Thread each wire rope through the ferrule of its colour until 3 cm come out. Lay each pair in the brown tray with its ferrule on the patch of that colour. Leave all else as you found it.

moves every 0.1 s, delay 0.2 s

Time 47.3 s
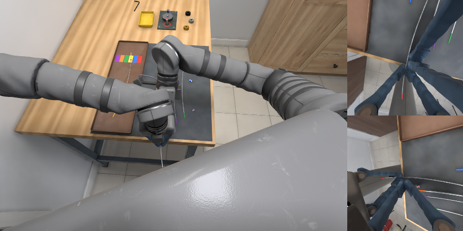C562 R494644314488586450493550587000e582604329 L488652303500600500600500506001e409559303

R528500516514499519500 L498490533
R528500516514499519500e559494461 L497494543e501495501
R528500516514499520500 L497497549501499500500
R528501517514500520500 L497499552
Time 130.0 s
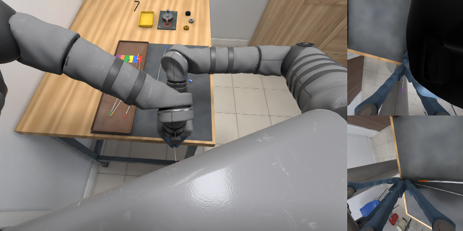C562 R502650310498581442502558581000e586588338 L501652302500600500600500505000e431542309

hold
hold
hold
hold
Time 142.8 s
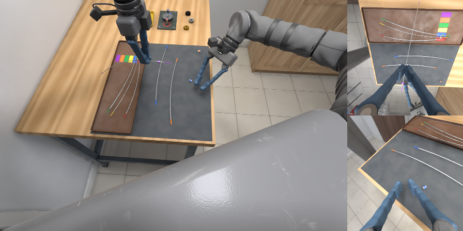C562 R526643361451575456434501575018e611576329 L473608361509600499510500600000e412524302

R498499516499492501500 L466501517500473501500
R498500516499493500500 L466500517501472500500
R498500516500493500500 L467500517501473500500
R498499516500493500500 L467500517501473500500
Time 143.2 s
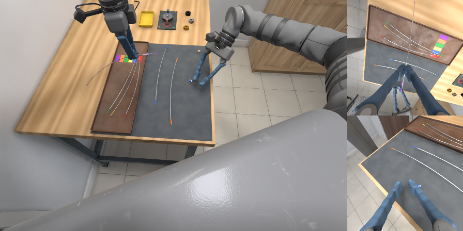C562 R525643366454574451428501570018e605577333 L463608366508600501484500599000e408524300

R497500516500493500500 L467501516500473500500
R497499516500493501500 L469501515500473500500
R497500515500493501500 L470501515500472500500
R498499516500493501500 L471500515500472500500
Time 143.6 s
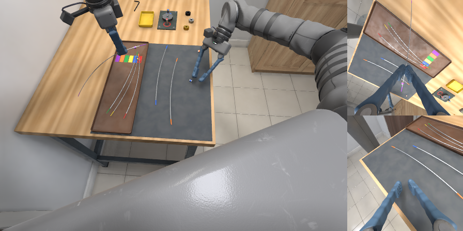C562 R524643370457574448423501564018e598576338 L453608371508600504456500590000e405525299

R499500515500493500500 L472500514500473501500
R498499515500493500500 L474500513500473501500
R498499513500494500500 L477500512501473501500
R498499512500495500500 L479500511501473500500
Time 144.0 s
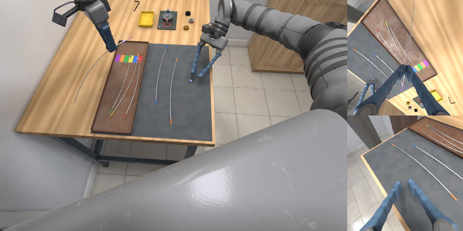C562 R524643375461573444419500558018e590575342 L444608375506600506432500573000e403526299

R498499510 L481500509501473500500
R499500508 L483500508500474500500
L488500506500481500500
hold
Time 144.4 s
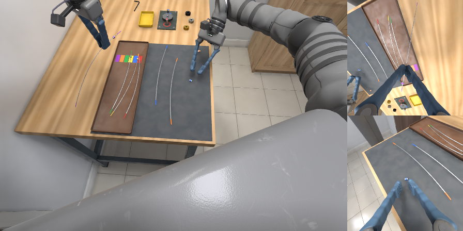C562 R523643379463573442416500554018e584574345 L437608379504600508412500547000e402527298

hold
hold
hold
hold
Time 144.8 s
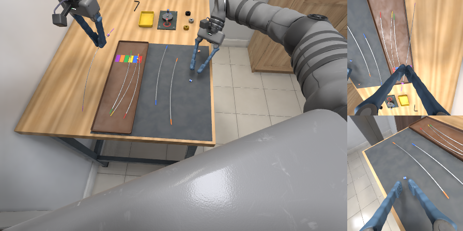C562 R523643380464573442416500554018e583574345 L436608380503600508408500539000e403527298

hold
hold
hold
hold
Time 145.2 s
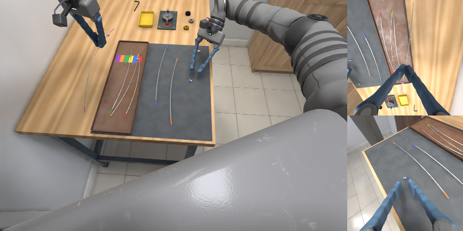C562 R523643380464573442416500554018e583574345 L436608380503600508408500539000e403527298

hold
hold
hold
hold
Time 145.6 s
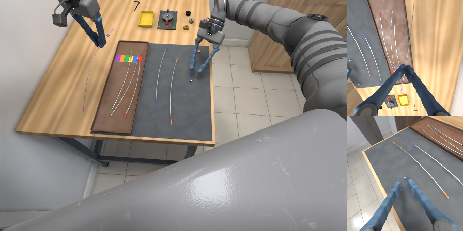C562 R523643380464573442416500554018e583574345 L436608380503600508408500539000e403527298

hold
hold
hold
hold
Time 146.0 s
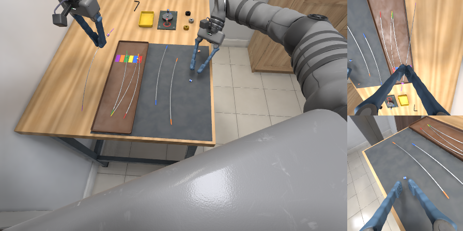C562 R523643380464573442416500554018e583574345 L436608380503600508408500539000e403527298

hold
hold
hold
hold
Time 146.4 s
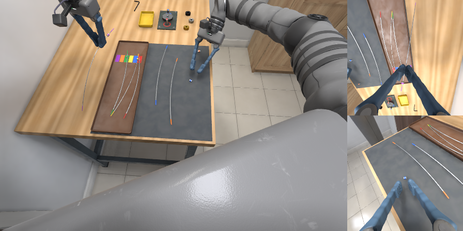C562 R523643380464573442416500554018e583574345 L436608380503600508408500539000e403527298

hold
hold
hold
hold
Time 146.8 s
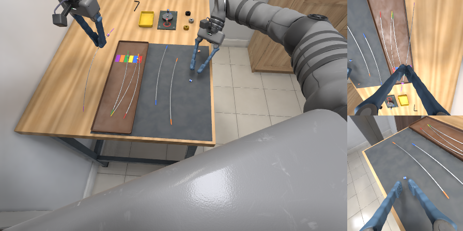C562 R523643380464573442416500554018e583574345 L436608380503600508408500539000e403527298

hold
hold
hold
hold
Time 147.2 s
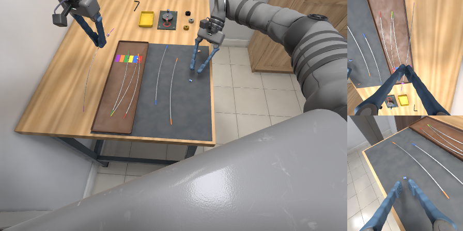C562 R523643380464573442416500554018e583574345 L436608380503600508408500539000e403527298

hold
hold
hold
hold
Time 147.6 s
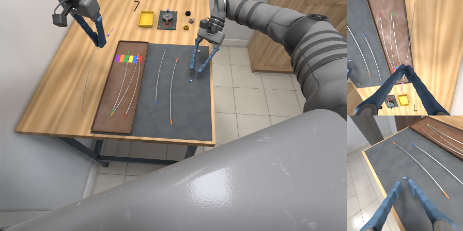C562 R523643380464573442416500554018e583574345 L436608380503600508408500539000e403527298

hold
hold
hold
hold
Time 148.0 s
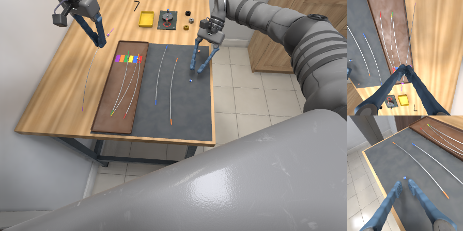C562 R523643380464573442416500554018e583574345 L436608380503600508408500539000e403527298

hold
hold
hold
hold
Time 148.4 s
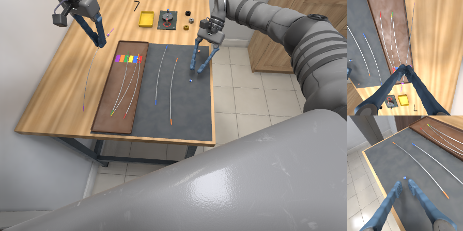C562 R523643380464573442416500554018e583574345 L436608380503600508408500539000e403527298

hold
hold
hold
hold
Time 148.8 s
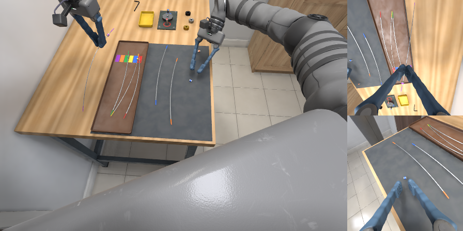C562 R523643380464573442416500554018e583574345 L436608380503600508408500539000e403527298

hold
hold
hold
hold
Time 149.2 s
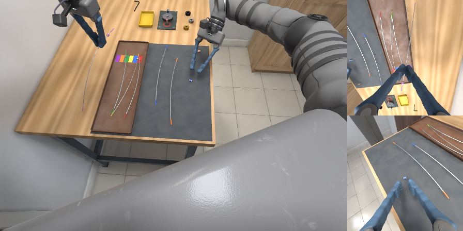C562 R523643380464573442416500554018e583574345 L436608380503600508408500539000e403527298

hold
hold
hold
hold
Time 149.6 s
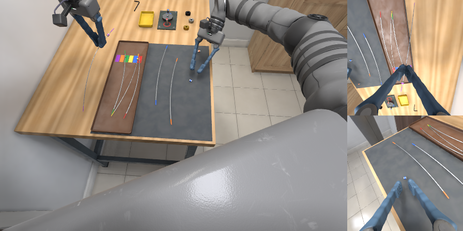C562 R523643380464573442416500554018e583574345 L436608380503600508408500539000e403527298

hold
hold
hold
R499500499 L497500501500491500500
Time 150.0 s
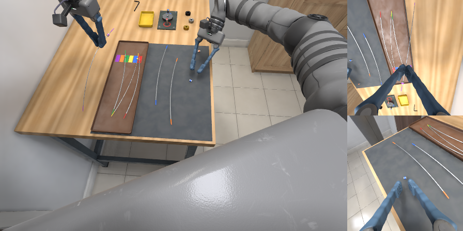C562 R523643380464573442416500554018e583574345 L436608380503600508408500539000e403527298

R498501498 L494500502500483500500
R498501497 L493500503500476500500
R497501496 L495502503500475500500
R497501496 L497512502500481500500
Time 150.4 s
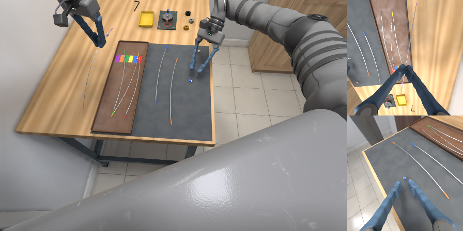C562 R523643379464573442416500554018e583574345 L434608380502600509403500526000e403527298

R496502495 L499524503501489500500
R496502494 L501538511501493500500
R495503493 L502547521502493500500
R495503492 L503552527503491500500
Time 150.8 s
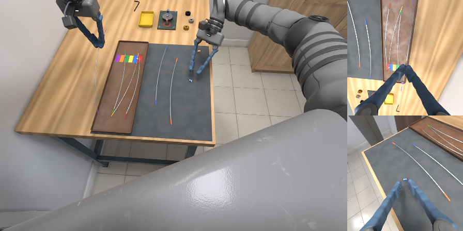C562 R522643378464573442416500554018e584574345 L433612381501600509401500510000e403531300

R495504491 L502555528503491500500
R495503491 L502553524503491500500
R495503491 L502550520503492500500
R495503492 L502545515503492501500
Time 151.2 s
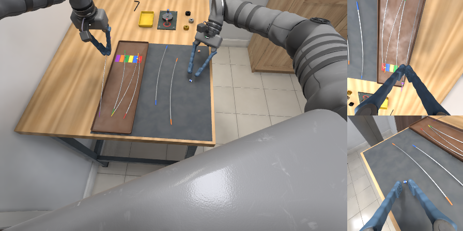C562 R520644376464573442415500553018e586575344 L434628389500599511400500502000e412544305

R495503492 L501540511502493501500
R495504493 L500533508501494501500
R496505494 L500527505500496500500
R496505495 L500520503
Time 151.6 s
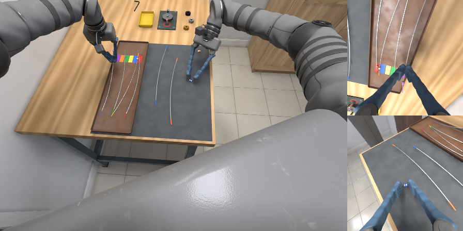C562 R519645373464573442416500553018e587576343 L435642393499599513400500493000e419555307

R497505496 L500514502500499500500
R498505497 L501509501
R499505497 L500506501
R499504498 L500505500499500500500
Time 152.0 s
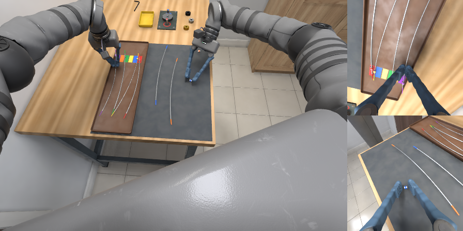C562 R518647372464573442416500554018e587578342 L435648394499599512400500491000e423560307

R499504498
L500502500
R500503499 L500502500499500500500
R500503500
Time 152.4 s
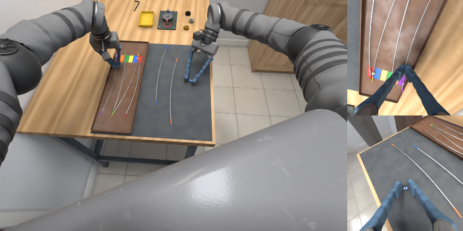C562 R517648371464573442416500554018e587578342 L435650394499599512400500490000e425561307

R500503500
R500503500 L500501500
hold
R499502499
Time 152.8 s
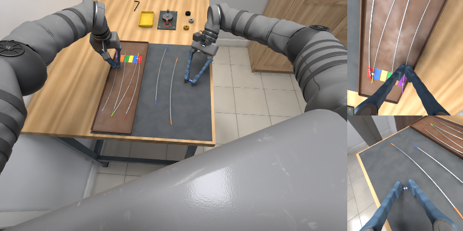C562 R517649371463573442416500554018e587579342 L435650394499599511400500490000e426562308

hold
R499502499500500500491 L500501500500500500509
hold
hold
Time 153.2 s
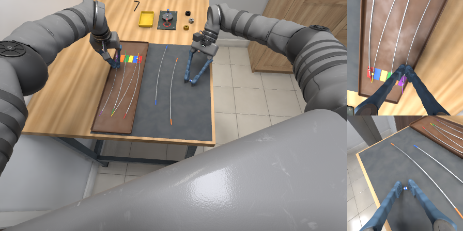C562 R517649371464573442416500554018e587579342 L435650394499599511400500490000e426562308

hold
R500502500500500500497
hold
hold
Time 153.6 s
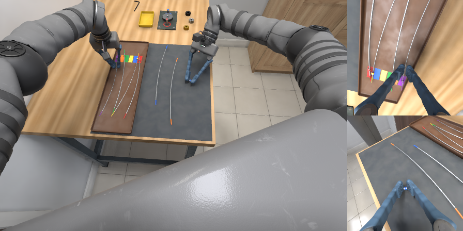C562 R517649371463573442416500554010e587579342 L435650394499599511400500490004e426562308

hold
hold
hold
hold
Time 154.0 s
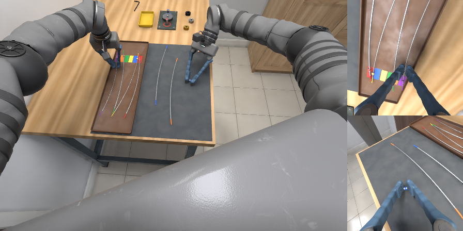C562 R517649371463573442416500554010e587579342 L435650394499599511400500490004e426562308

hold
hold
L500495500
L501490502
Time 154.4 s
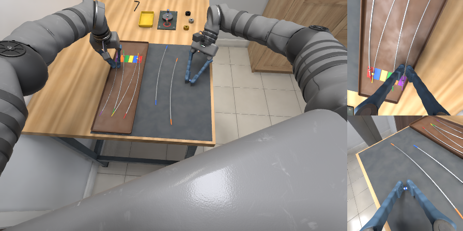C562 R517649371463573442416500554010e587579342 L435650394499599511400500490003e426562308

L501485509506499501500
L503485518513498502523
L505489526519498502500
L507493530521498502500
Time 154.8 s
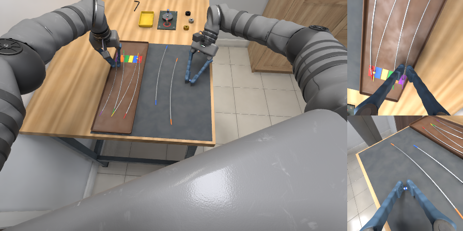C562 R517649371463573442416500554010e587579342 L435647396498599513401500490005e423559308

L508495533522498502500
L508497534523498502500
L508498535523499502500
L508498534523499502500
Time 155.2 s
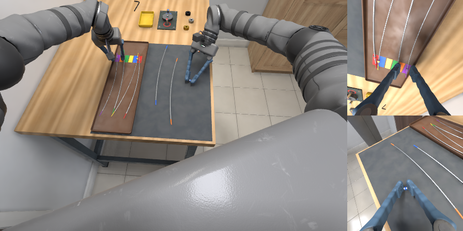C562 R517649371463573442416500554010e587579342 L437645406494593537401499487028e418556307

L507501531522499503500
L507503527521499502500
L506504518515499502500
hold
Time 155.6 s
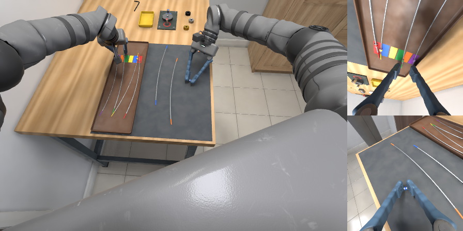C562 R517649371463573442416500554010e587579342 L439645415491583555401499485028e419558307

hold
L500501502
hold
hold
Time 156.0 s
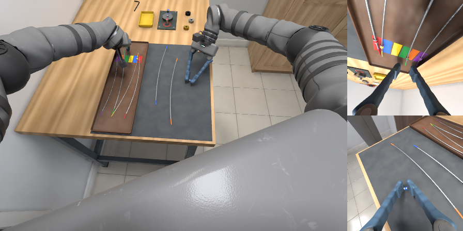C562 R517649371463573442416500554010e587579342 L440645418490577563401500485028e420560307

hold
hold
L500503501
L501505501
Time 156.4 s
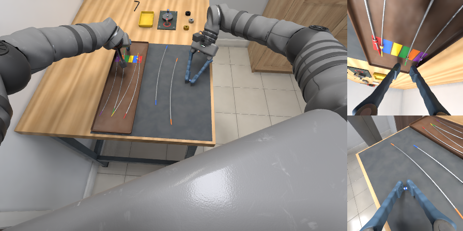C562 R517649371463573442416500554010e587579342 L440645419490577563401500485028e420560307

L501508501
L501508501
L501507501
hold
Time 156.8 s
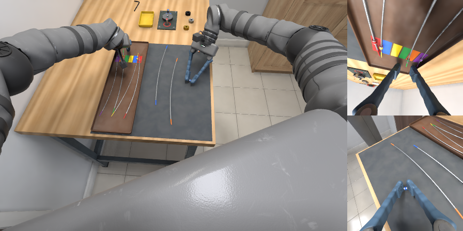C562 R517649371463573442416500554010e587579342 L440647419490577563401500485028e421562307

L501503500
hold
L500503500500500500472
hold
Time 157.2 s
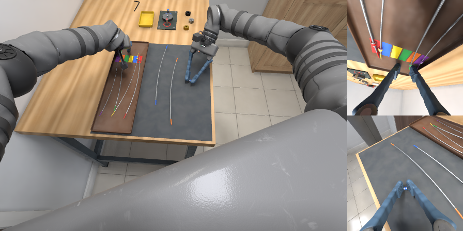C562 R517649371463573442416500554010e587579342 L440648419490577563401500485028e421562307

hold
hold
hold
hold
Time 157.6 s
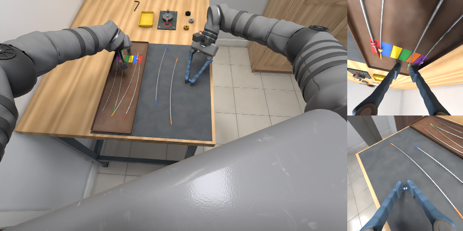C562 R517649371463573442416500554010e587579342 L440648419490577564401500485025e421562307

hold
hold
hold
L500499500
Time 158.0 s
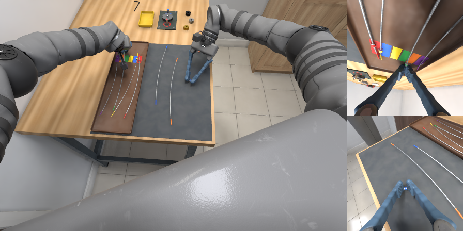C562 R517649371463573442416500554010e587579342 L440648419490577563401500485000e421562307

L501498500
L501496500
L500496501
hold
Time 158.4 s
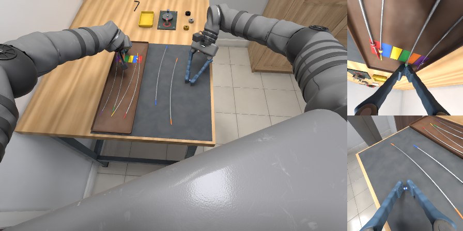C562 R517649371463573442416500554010e587579342 L440648419490577563401500485000e421562307

hold
hold
L500499500
hold
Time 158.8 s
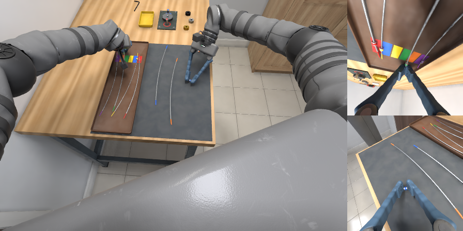C562 R517649371463573442416500554010e587579342 L440647419490577563401500485000e421562307

hold
hold
hold
hold
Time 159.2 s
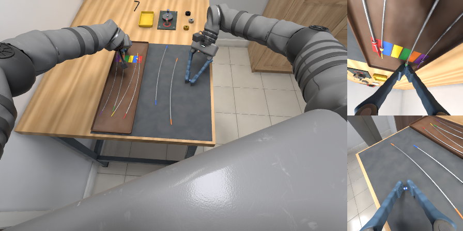C562 R517649371463573442416500554010e587579342 L440647419490577563401500485000e421561307

hold
hold
hold
hold
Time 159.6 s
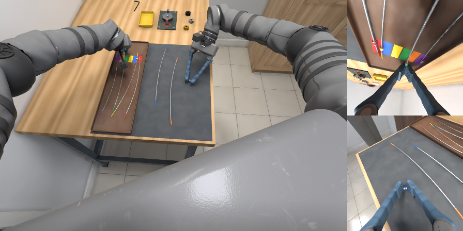C562 R517649371463573442416500554010e587579342 L440647419490577563401500485000e421561307

hold
hold
hold
hold
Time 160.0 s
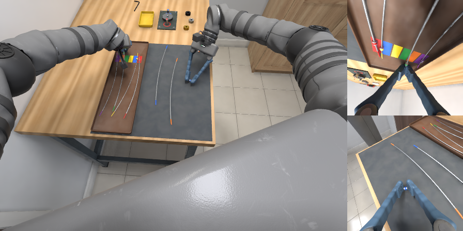C562 R517649371463573442416500554010e587579342 L440647419490577563401500485000e421561307

hold
hold
hold
hold
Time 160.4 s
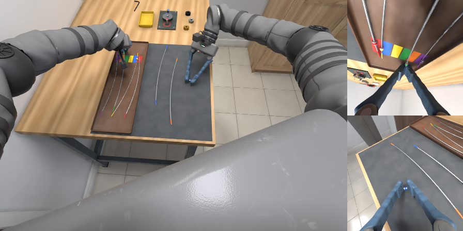C562 R517649371463573442416500554010e587579342 L440647419490577563401500485000e421561307

hold
hold
hold
hold
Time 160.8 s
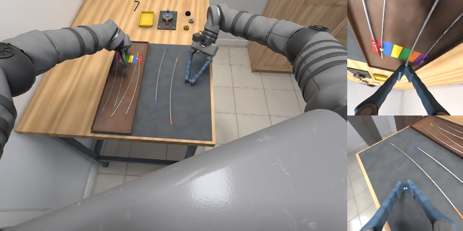C562 R517649371463573442416500554010e587579342 L440647419490577563401500485000e421561307

hold
hold
hold
hold
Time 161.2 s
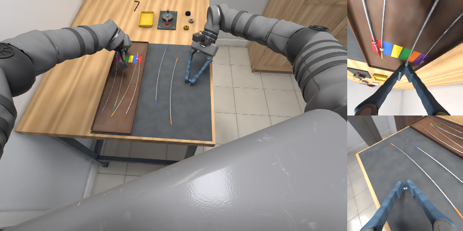C562 R517649371463573442416500554010e587579342 L440647419490577563401500485000e421561307

hold
hold
hold
hold
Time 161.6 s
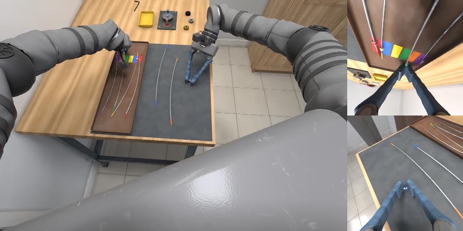C562 R517649371463573442416500554010e587579342 L440647419490577563401500485000e421561307

hold
hold
hold
hold
